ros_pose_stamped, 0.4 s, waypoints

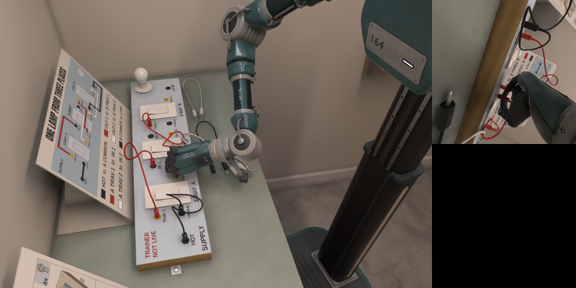R 461 -247 57, 34 -85 -39, 92 39 -5, 0, tips 17 36 106, 18 56 109, 7 45 63, -10 43 56, -22 42 51. Base. Camera 609 394 787, -28 -63 -72, -92 39 1
pose: {position: {x: 0.4606, y: -0.2473, z: 0.0573}, orientation: {x: 0.449, y: 0.704, z: -0.319, w: 0.448}}
gripper: {position: 0.0000}
thumb: {thumb_x: 0.0167, thumb_y: 0.0363, thumb_z: 0.1058}
index: {index_x: 0.0183, index_y: 0.0564, index_z: 0.1091}
middle: {middle_x: 0.0066, middle_y: 0.0454, middle_z: 0.0629}
ring: {ring_x: -0.0099, ring_y: 0.0430, ring_z: 0.0562}
little: {little_x: -0.0218, little_y: 0.0421, little_z: 0.0507}
base: {forward: 0.0000, left: 0.0000, turn_left: 0.000}

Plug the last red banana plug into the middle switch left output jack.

pose: {position: {x: 0.4536, y: -0.2469, z: 0.0423}, orientation: {x: 0.447, y: 0.707, z: -0.321, w: 0.445}}
thumb: {thumb_x: 0.0211, thumb_y: 0.0558, thumb_z: 0.0930}
index: {index_x: 0.0237, index_y: 0.0352, index_z: 0.0931}
middle: {middle_x: 0.0066, middle_y: 0.0449, middle_z: 0.0633}
ring: {ring_x: -0.0100, ring_y: 0.0432, ring_z: 0.0562}
little: {little_x: -0.0215, little_y: 0.0422, little_z: 0.0511}
